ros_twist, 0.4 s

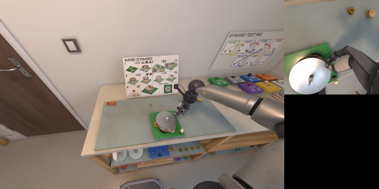R 436 -256 65, -28 65 -71, 28 -65 -71, 4, tips 13 31 104, 19 47 105, 5 48 105, -9 36 47. Base. Camera 132 -13 543, 72 -9 -69, -13 -99 0

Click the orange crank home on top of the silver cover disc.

twist: {linear: {x: 0.001, y: -0.002, z: 0.001}, angular: {x: -0.02, y: -0.03, z: 0.00}}
gripper: {position: 0.006}
thumb: {thumb_x: 0.000, thumb_y: -0.003, thumb_z: 0.000}
index: {index_x: 0.002, index_y: 0.005, index_z: 0.000}
middle: {middle_x: 0.000, middle_y: 0.000, middle_z: 0.000}
ring: {ring_x: 0.000, ring_y: -0.005, ring_z: 0.019}
cmd_vel: {linear: {x: 0.000, y: 0.000}, angular: {z: 0.000}}
